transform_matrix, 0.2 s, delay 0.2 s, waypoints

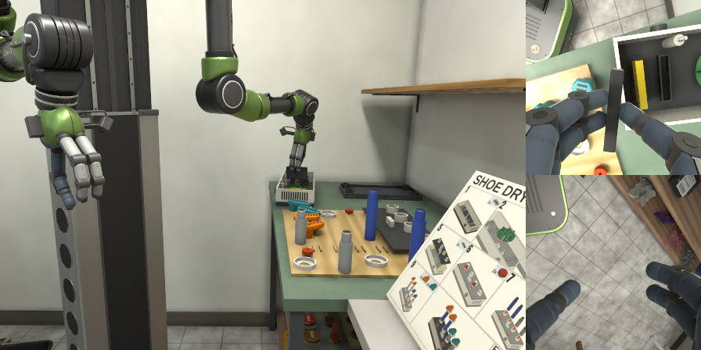R 199 -219 239, 37 0 -93, 93 0 37, 60, tips 0 -39 145, 12 38 146, -12 38 146. L 64 609 157, -13 -8 -99, -30 95 -3, 7, tips 0 12 145, 12 -12 147, -12 -12 147. Base. Camera 784 -475 396, -62 76 -21, 78 63 1
right matrix: 0.000 0.929 0.371 0.199 1.000 0.000 0.001 -0.219 0.001 0.371 -0.929 0.239; gripper: 0.060; thumb: 0.000 -0.039 0.145; index: 0.012 0.038 0.146; middle: -0.012 0.038 0.146
left matrix: -0.945 -0.300 -0.132 0.064 -0.292 0.953 -0.077 0.609 0.149 -0.035 -0.988 0.157; gripper: 0.007; thumb: 0.000 0.012 0.145; index: 0.012 -0.012 0.147; middle: -0.012 -0.012 0.147
base: 0.000 0.000 0.000

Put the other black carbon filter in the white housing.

right gripper: 0.059; thumb: 0.000 -0.040 0.145; index: 0.012 0.037 0.146; middle: -0.012 0.037 0.146
left matrix: -0.849 -0.509 -0.144 -0.028 -0.494 0.860 -0.126 0.653 0.188 -0.036 -0.981 0.147; gripper: 0.000; thumb: 0.000 0.005 0.142; index: 0.012 -0.006 0.145; middle: -0.012 -0.005 0.145
base: 0.000 0.001 0.000
